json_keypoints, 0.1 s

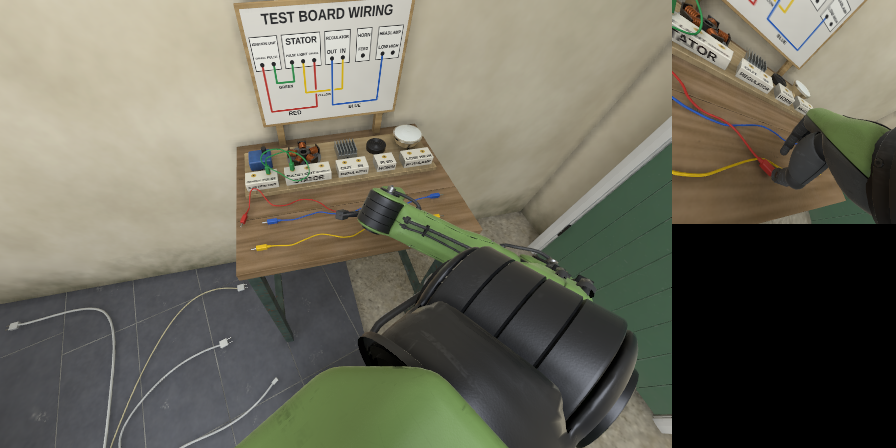R 360 -416 46, -5 -20 -98, 58 -81 13, 13, tips 15 27 125, 15 67 126, 7 43 75, -10 40 66. Base. Camera 107 -46 613, 46 -37 -81, -63 -78 0
{"arm": {"points": [366.1, -392.0, 163.5, 350.7, -402.5, 43.8, 369.6, -429.0, 48.2], "thumb": [15.1, 27.0, 124.6], "index": [15.4, 66.5, 125.9], "middle": [6.5, 43.3, 74.7], "ring": [-9.9, 40.4, 65.9]}, "base": [0.0, 0.0, 0.000]}

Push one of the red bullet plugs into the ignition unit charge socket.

{"arm": {"points": [366.9, -392.2, 162.5, 350.9, -402.3, 42.8, 369.9, -429.1, 47.1], "thumb": [15.3, 26.9, 124.7], "index": [15.3, 66.7, 126.0], "middle": [6.5, 43.3, 74.8], "ring": [-9.8, 39.6, 66.0]}}
